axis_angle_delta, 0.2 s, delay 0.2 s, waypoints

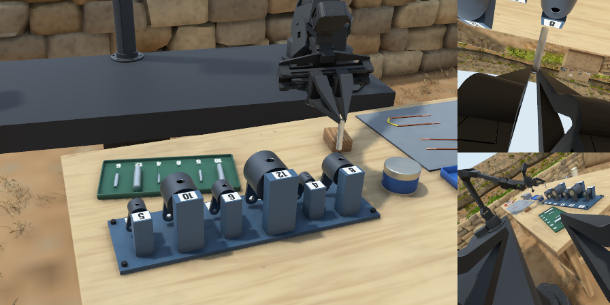R 262 -272 197, 36 93 -8, 91 -37 -20, 66. L 558 282 158, 94 -6 -34, 7 100 2, 8. Camera 1215 -41 480, -86 20 -48, 22 97 1

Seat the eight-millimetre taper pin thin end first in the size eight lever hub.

right position: 0.0 0.0 0.0; rotation: 0.98 0.13 -0.17 0.2
left position: 0.2 0.2 -1.4; rotation: -0.22 -0.98 0.01 1.9; gripper: 0.0
